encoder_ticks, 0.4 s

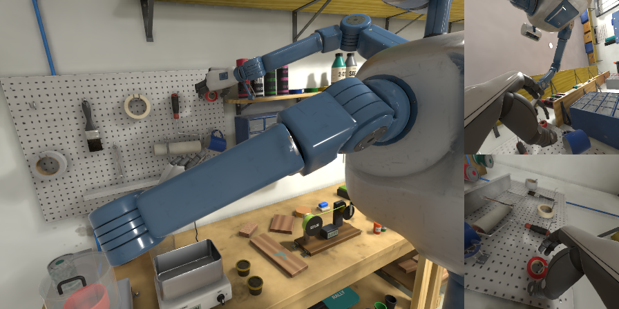R joints 125 10 -117 92 -147 37 -148, 895 172 1656, 92 -12 -37, 18 98 13, 87, tips 21 12 176, 34 120 178, 9 121 178, -14 57 94, -31 56 84. L joints 40 65 -64 81 24 87 2, 682 362 1379, 61 -77 20, 63 31 -71, 103, tips 21 -5 177, 34 -128 178, 9 -129 178, -14 -57 94, -30 -56 84. Torso joints 711. Camera -216 677 1677, 85 -45 -27, -49 -87 -7
3468,2165,721,3095,372,2468,364,87,21,12,176,34,120,178,9,121,178,-14,57,94,-31,56,84,2500,2786,1316,2966,2324,3043,2068,103,21,-5,177,34,-128,178,9,-129,178,-14,-57,94,-30,-56,84,711

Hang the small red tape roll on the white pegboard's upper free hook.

3482,2169,727,3122,378,2487,369,88,21,12,176,33,120,178,9,121,177,-14,58,93,-31,56,84,2500,2786,1316,2967,2325,3043,2067,103,21,-5,177,34,-129,178,9,-129,178,-14,-57,94,-31,-56,84,711
